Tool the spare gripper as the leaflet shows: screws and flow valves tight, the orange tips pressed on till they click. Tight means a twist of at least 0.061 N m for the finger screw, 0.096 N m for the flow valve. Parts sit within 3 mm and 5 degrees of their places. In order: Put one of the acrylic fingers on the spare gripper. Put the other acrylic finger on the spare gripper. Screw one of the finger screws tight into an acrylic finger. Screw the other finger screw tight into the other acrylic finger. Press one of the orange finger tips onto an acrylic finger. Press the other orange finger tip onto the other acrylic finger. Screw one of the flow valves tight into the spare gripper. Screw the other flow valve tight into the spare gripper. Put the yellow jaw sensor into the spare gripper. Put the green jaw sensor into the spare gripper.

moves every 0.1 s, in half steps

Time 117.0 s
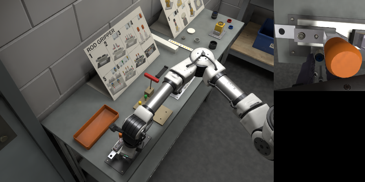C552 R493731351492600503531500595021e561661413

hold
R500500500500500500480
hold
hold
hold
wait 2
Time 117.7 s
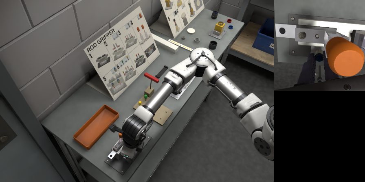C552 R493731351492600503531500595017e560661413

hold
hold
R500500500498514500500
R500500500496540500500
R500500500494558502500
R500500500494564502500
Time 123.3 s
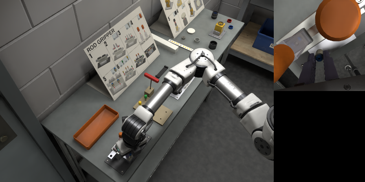C552 R493731351492600503584505553017e560662413

R500500500500500502508
hold
hold
hold
hold
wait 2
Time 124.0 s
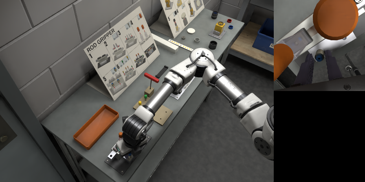C552 R493731351491600503584506553025e561661413

R500488500
R500474500
R506454506
R515444515500498500510
R539460537500492498500
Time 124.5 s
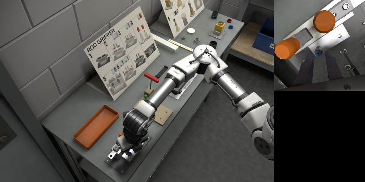C552 R495722353491600503584506554025e563657414

R561486559502488498500
R572502571502486498500e594506545
R574506573502486498500
R568508577502484498500
R561508584502484498500
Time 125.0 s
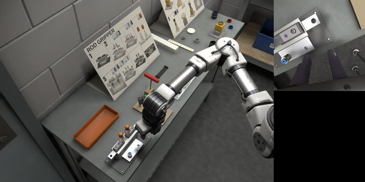C552 R513721370492600504577504564035e587657424

R551510588502484498500
R539510593502484498500
R528508598502486498500
R518508603502486498500
R510508604504486500500
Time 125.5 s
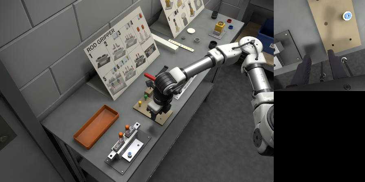C552 R523724395493600504567502574035e610659427

R504510602504486500500e538518501
R501510592502486500500e526516500
R502514578502488498500e520510500
R502518546e510510501
R501522516502498500500
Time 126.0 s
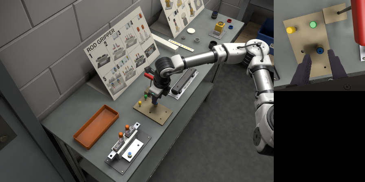C552 R524727417493600504558500581035e616663427

R500516500
hold
R498500500
hold
R500500500500500500490
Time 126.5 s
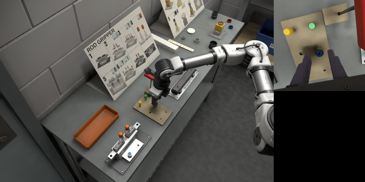C552 R524729417493600505558500581035e616664427

R500506500
R500512500
R500520500
R500526500
R500522498
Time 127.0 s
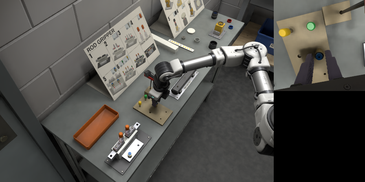C552 R524734417493600505558500581025e616665427

R500514500
R500508500
hold
hold
R500500500500500500476
hold
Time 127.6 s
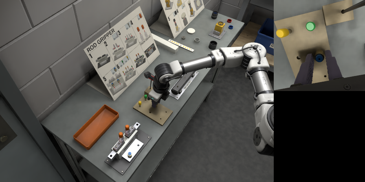C552 R524735417493600505558500581025e616667427

hold
hold
hold
hold
R500486500
R500470500500498500500
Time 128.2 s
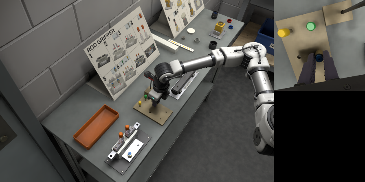C552 R524733417493600505558500581017e616666427

R500442500500494500500
R498420494500490500500
R488416471500480500500
R478430444500470500500
R468460420500464500500
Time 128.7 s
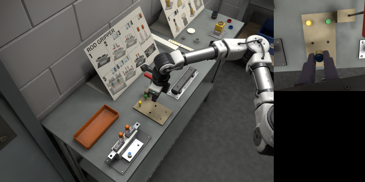C552 R520715409492600504543500590017e614657427

R465486406500462500500
R462498399500462500500
R460500399500460500500
R460500399500460500500
R462500399498460500500
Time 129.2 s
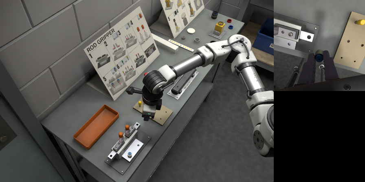C552 R510714382492600501508499600017e595655425

R462502401498462500500e418508482
R465508406500464500500e420514480
R472524428500470500500
R482542453500478500500
R492550477498488500500
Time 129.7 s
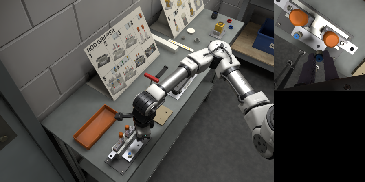C552 R502721364492600499481500598017e577659421

R497550492
R500542500500498502500
R500532500
R500518500
hold
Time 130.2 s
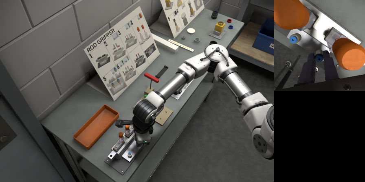C552 R502729363491600498479500598017e576664421

hold
hold
R500502502
R500506502500498498500
R502508500
R500508500
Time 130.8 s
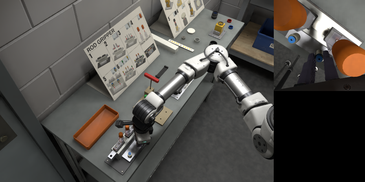C552 R502730363492600498478500598017e576664421

R500506500
R500506500
hold
hold
R500504502500504500500
R500502502500512500500
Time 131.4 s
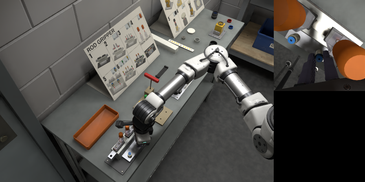C552 R502731363492600498480500598017e576665421

R500502502496540498500
R500502500494572498500
R500502500492590499500
R500502500492586499510
R500502502494554498503
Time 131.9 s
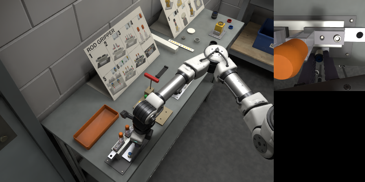C552 R502731363492600498538505592017e576664421

R502502500
R514502495
R523500492500500500500
R511498507
R490500523
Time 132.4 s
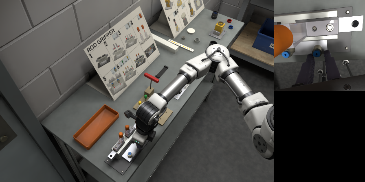C552 R505731363492600498546506589022e578664422

R472500524
R467500513
R483500493
R506500477
R527498480
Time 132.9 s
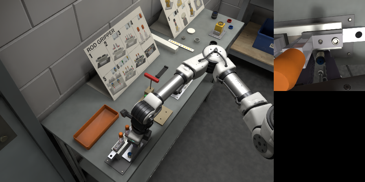C552 R502731363492600499547505588022e575664421

R533498489
R515498509
R492500527
R472502524
R465500513
